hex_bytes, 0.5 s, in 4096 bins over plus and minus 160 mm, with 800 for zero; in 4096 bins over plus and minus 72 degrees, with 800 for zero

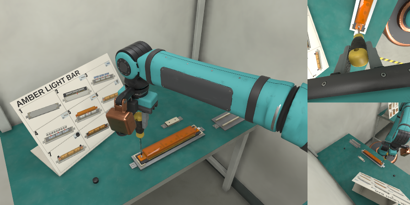R -51 529 557, 0 100 1, 89 1 -45, 31. Camera 732, 0 63 78, 100 1 0

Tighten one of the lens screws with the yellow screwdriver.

7FA8098617F7801730CDA
